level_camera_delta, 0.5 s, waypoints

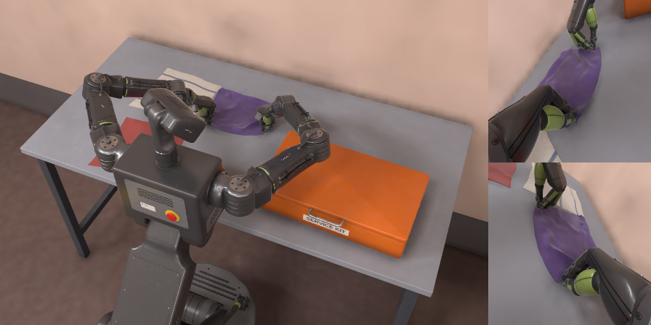R 48 1546 1586, -1 100 -1, -52 0 86, 0, tips 14 42 124, 21 49 125, 4 51 125, -13 47 122, -27 48 109. L -178 1546 1631, 2 100 -3, -86 1 -51, 0, tips 14 -44 125, 21 -51 126, 5 -46 125, -13 -47 122, -28 -49 109. Base. Camera 1562, -2 74 67, 100 2 0

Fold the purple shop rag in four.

R500477500500500500500t503518493i499490496m500494497l500500500 L500478500500499500500t502479492i499513495m500504498r500500500l500500500 B500500500
